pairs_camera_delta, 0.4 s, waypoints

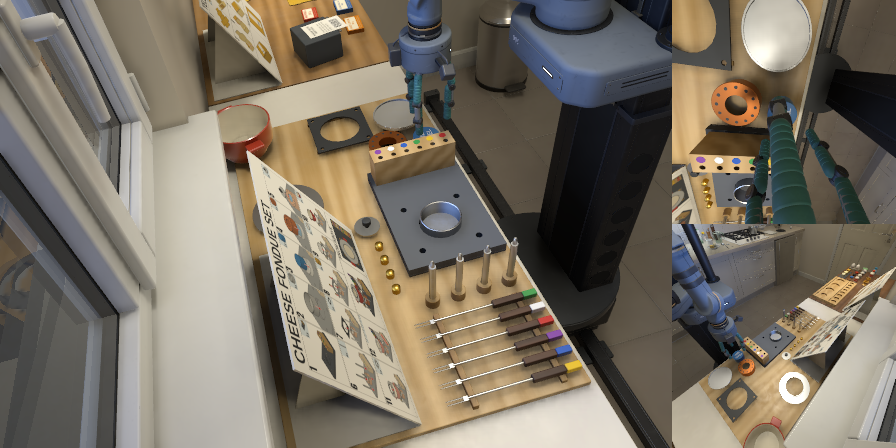R 196 -232 1219, 13 67 73, 43 -71 57, 74. Base. Camera 1662, -13 -67 -73

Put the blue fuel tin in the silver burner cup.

position x=+5 y=+30 z=+36 rotation rx=-1.0 ry=-3.3 rz=-3.4 | base forward=+0 left=+0 turn_left=+0.0
